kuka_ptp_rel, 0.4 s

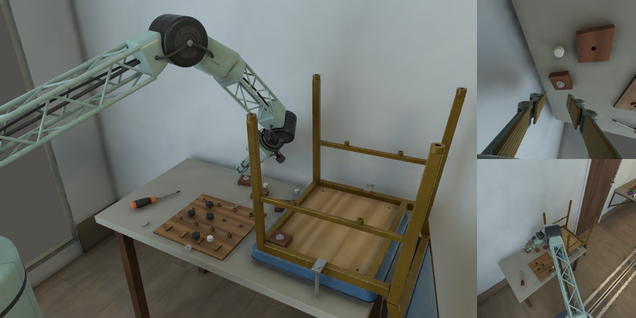R joints 70 67 72 57 57 38, 587 -819 81, 66 23 -72, -49 86 -17, 55. Torso joints 46. Base. Camera -766 -489 803, 88 -19 -44, -24 -97 -6

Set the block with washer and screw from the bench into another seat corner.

PTP_REL {A1 -7.41, A2 -4.61, A3 2.44, A4 -26.26, A5 -13.86, A6 14.83}
GRIP(66.8)
